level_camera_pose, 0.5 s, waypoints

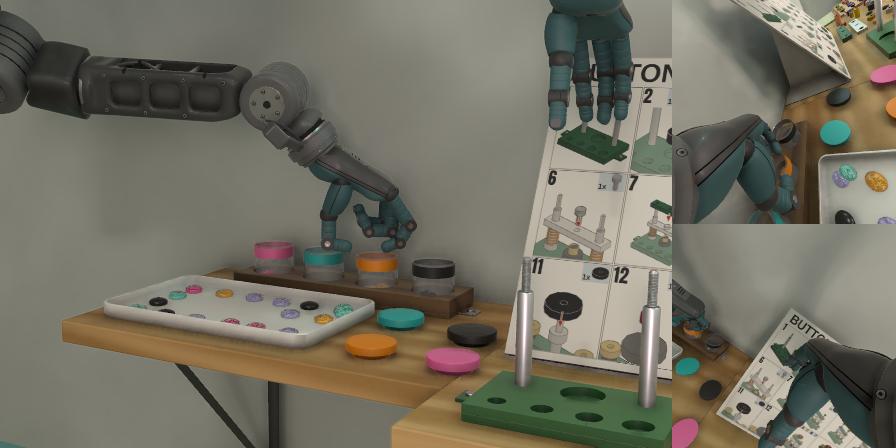R 228 61 958, 0 100 0, 49 0 87, 96, tips 15 -12 123, 21 106 124, 4 106 125, -13 107 122. L 38 249 1198, 3 100 4, -100 3 -1, 20, tips 17 -22 106, 17 -71 107, 7 -44 74, -10 -40 66. Camera 312, 0 17 98, 100 0 0
R557515490500600500549500587096t500500500i500500500m500500500r500500500 L509562549503600504400503499020t500500500i500500500m500500500r500500500

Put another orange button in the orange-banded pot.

R557515489 L496567529500600501407500464021t500501501
